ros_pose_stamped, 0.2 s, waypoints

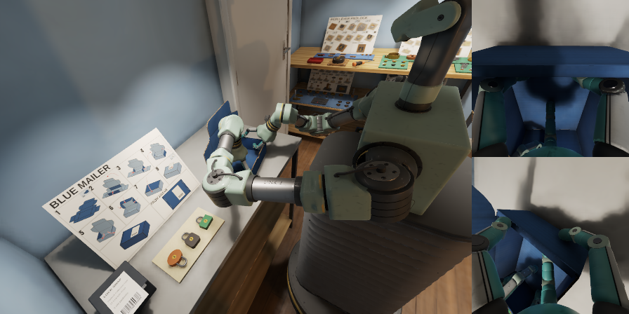R 523 -109 40, 57 8 -82, -82 2 -57, 55, tips 0 -74 144, 25 9 144, 1 -6 136. L 517 47 18, 0 -3 -100, 77 64 -2, 74, tips 0 45 147, 39 -22 146, -39 -22 147. Base. Camera 94 582 677, 48 -59 -65, -84 -53 -13
right_pose: {position: {x: 0.5227, y: -0.1086, z: 0.0398}, orientation: {x: -0.676, y: 0.671, z: -0.182, w: 0.242}}
right_gripper: {position: 0.0555}
right_thumb: {thumb_x: 0.0000, thumb_y: -0.0741, thumb_z: 0.1445}
right_index: {index_x: 0.0255, index_y: 0.0087, index_z: 0.1439}
right_middle: {middle_x: 0.0013, middle_y: -0.0060, middle_z: 0.1357}
left_pose: {position: {x: 0.5173, y: 0.0470, z: 0.0180}, orientation: {x: 0.424, y: 0.906, z: -0.014, w: 0.006}}
left_gripper: {position: 0.0738}
left_thumb: {thumb_x: 0.0000, thumb_y: 0.0450, thumb_z: 0.1467}
left_index: {index_x: 0.0387, index_y: -0.0225, index_z: 0.1464}
left_middle: {middle_x: -0.0391, middle_y: -0.0222, middle_z: 0.1467}
base: {forward: 0.0000, left: 0.0000, turn_left: 0.000}

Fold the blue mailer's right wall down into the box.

right_pose: {position: {x: 0.5239, y: -0.1091, z: 0.0233}, orientation: {x: -0.686, y: 0.676, z: -0.159, w: 0.219}}
right_gripper: {position: 0.0398}
right_thumb: {thumb_x: 0.0000, thumb_y: -0.0486, thumb_z: 0.1492}
right_index: {index_x: 0.0219, index_y: 0.0100, index_z: 0.1438}
right_middle: {middle_x: 0.0107, middle_y: -0.0046, middle_z: 0.1303}
left_pose: {position: {x: 0.5162, y: 0.0475, z: 0.0023}, orientation: {x: 0.422, y: 0.906, z: -0.019, w: 0.011}}
left_gripper: {position: 0.0798}
left_thumb: {thumb_x: 0.0000, thumb_y: 0.0468, thumb_z: 0.1474}
left_index: {index_x: 0.0429, index_y: -0.0287, index_z: 0.1491}
left_middle: {middle_x: -0.0387, middle_y: -0.0220, middle_z: 0.1467}
base: {forward: 0.0002, left: 0.0000, turn_left: 0.000}
